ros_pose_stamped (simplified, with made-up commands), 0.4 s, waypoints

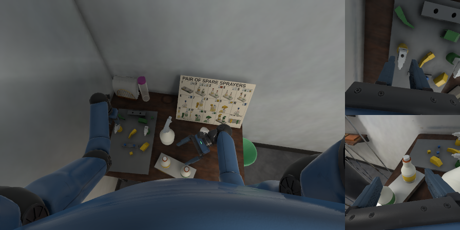R 311 -83 169, -26 86 -43, 96 28 -1, 94. L 545 289 125, 0 0 -100, -18 -98 0, 34. Base. Camera 95 -6 990, 47 -5 -88, -10 -100 0
right_pose: {position: {x: 0.3106, y: -0.0833, z: 0.1690}, orientation: {x: -0.508, y: -0.677, z: -0.316, w: 0.428}}
right_gripper: {position: 0.0937}
left_pose: {position: {x: 0.5451, y: 0.2890, z: 0.1250}, orientation: {x: 0.996, y: -0.093, z: 0.000, w: 0.001}}
left_gripper: {position: 0.0336}
base: {forward: 0.0000, left: 0.0000, turn_left: 0.000}

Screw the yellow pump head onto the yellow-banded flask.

left_pose: {position: {x: 0.5448, y: 0.2890, z: 0.1218}, orientation: {x: 0.996, y: -0.093, z: 0.001, w: 0.001}}
base: {forward: -0.0002, left: 0.0000, turn_left: 0.000}
